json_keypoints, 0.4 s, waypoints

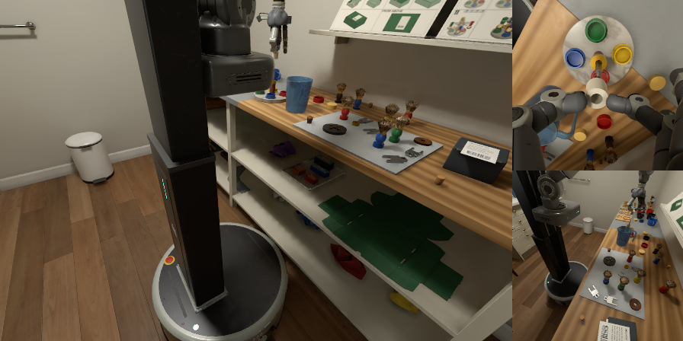R 553 433 1082, 0 0 -100, 77 64 0, 21, tips 0 -24 158, 30 97 176, 0 20 160, -30 100 175. Base. Camera -251 -608 1226, 47 69 -55, 84 -55 3
{"arm": {"points": [552.8, 433.7, 1202.2, 537.1, 420.2, 1082.2, 568.8, 446.4, 1082.1], "thumb": [0.0, -24.3, 158.2], "index": [30.3, 97.0, 175.7], "middle": [0.0, 20.0, 160.1], "ring": [-30.3, 99.5, 174.7]}, "base": [0.0, 0.0, 0.000]}

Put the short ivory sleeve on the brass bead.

{"arm": {"points": [552.7, 437.6, 1147.8, 542.8, 429.5, 1027.7, 563.2, 446.4, 1027.9], "thumb": [0.0, -17.7, 154.9], "index": [30.3, 96.6, 175.9], "middle": [0.0, 10.0, 155.6], "ring": [-30.3, 99.4, 174.8]}, "base": [0.0, 0.0, -0.001]}
